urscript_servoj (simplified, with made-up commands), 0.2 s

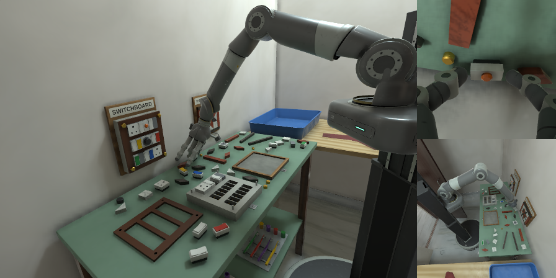R joints 42 61 3 83 15 18 -129, 636 -429 854, 36 -12 -93, 41 91 4, 52, tips 0 -39 176, 30 124 157, 0 37 178, -30 125 157. Torso joints 871. Base. Camera 532 602 1291, 2 -94 -33, -100 0 -8
servoj([0.7324, 1.0713, 0.0598, 1.4517, 0.2617, 0.3147, -2.2458])
rq_move(167)
set_thumb([0.000, -0.039, 0.176])
set_index([0.030, 0.124, 0.157])
set_middle([0.000, 0.037, 0.178])
set_ring([-0.030, 0.125, 0.157])
set_torso([0.871])
set_base([0.000, 0.000, 0.0000])

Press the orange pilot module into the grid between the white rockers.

rq_move(188)
set_thumb([0.000, -0.035, 0.176])
set_middle([0.000, 0.033, 0.178])
set_ring([-0.030, 0.125, 0.156])
